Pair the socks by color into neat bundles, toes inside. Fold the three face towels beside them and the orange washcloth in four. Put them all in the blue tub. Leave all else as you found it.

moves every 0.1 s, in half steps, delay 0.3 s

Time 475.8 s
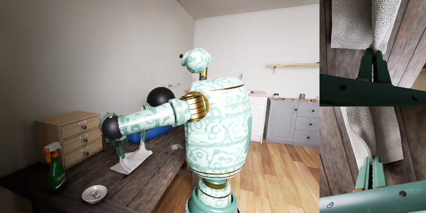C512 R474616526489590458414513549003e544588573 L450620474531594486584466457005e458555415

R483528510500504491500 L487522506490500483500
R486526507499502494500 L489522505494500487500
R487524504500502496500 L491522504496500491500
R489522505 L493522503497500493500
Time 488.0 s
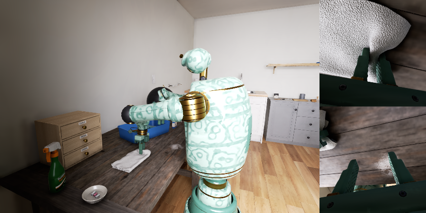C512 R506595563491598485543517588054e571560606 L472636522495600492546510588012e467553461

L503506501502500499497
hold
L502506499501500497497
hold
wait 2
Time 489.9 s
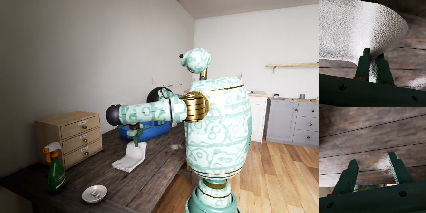C512 R506595563491598485543517588054e571560606 L466617510511597522545475586011e457549425

L477514451523500487500e520522422
L478524453523500487500
L479532457523500489500
L481536460520498491500
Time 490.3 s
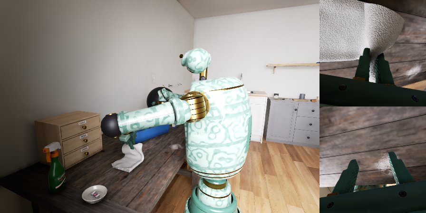C512 R506595563491598485543517588054e571560606 L461617499520590539541456579011e460554406

L484534466514498493500
L486536471511500495500
L489538477511500495500
L493524486
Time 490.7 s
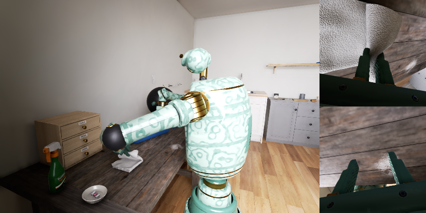C512 R506595563491598485543517588054e571560606 L456624490527581553537441572011e465560395

hold
hold
hold
hold
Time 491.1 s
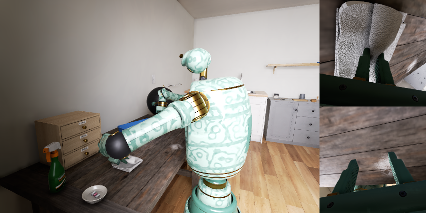C512 R506595563491598485543517588054e571560606 L454630486529577557535436568011e467564393

hold
L498498496
L497496493500500500505
L497494493
L501494497500500500518
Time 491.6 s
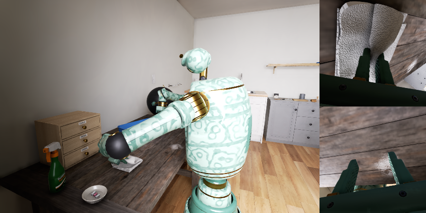C512 R506595563491598485543517588054e571560606 L454630486529577557535436568011e467564393

hold
L500498500
L497500493496500502500
L493502486491500504500
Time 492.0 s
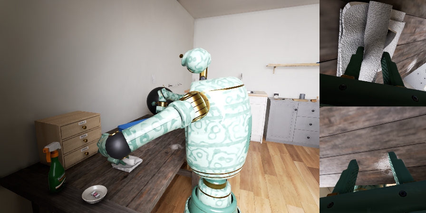C512 R506595563491598485543517588054e571560606 L454629485529577557535436568032e467563392

L489502477489502505500
L486502471489500505500
L485504468489500505500
R499500498 L484504466487500506500
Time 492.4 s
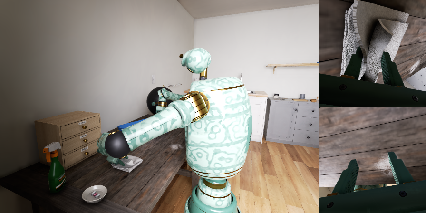C512 R506595563491598485543517588054e571560606 L452630482528580553537440571032e467562392

R491502486 L485502468484500508500
R481502474499502498500 L484500470481500511500
R469504462 L485498469481500511500
R462506452499502498500 L485496469480500509500
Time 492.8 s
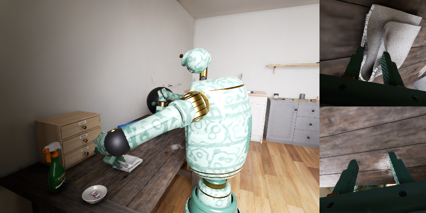C512 R505596562491598485543517588054e570560605 L448630475523586545539450577032e467559390

R462506449e442516472 L489492472485504510500
R463508451 L492488475489510510503
R463510451 L496480473490512507500
R462510449 L497472475492512506500
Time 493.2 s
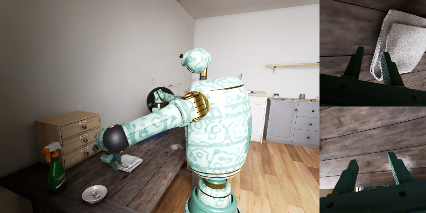C512 R497597552492599485545517588054e558562601 L445630468517593533544463582032e466555389

R462512447499502503500 L501466473493512508500
R461514446 L502460472491510509500
R458516445e454522455 L504452471490510507500
R458516445e454522451 L505446473492512506504
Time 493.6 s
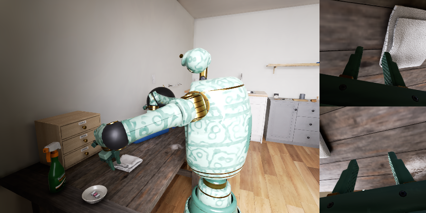C512 R489600541492598484545518587054e547565594 L444624463514596525553471580035e467551386

R457518443 L509442473492512506500
R456520439499500503500 L512436474490512507500
R455520437 L514430473490510507500
R456520441 L513432476493510508500
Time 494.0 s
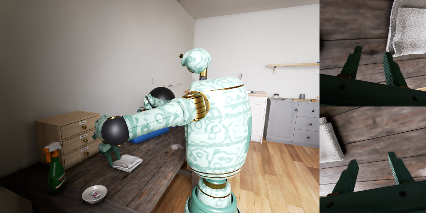C512 R479604529492598484546518587054e536568583 L445613457510598518561480577039e469545382

R473512462 L510456484
hold
R500500500
hold
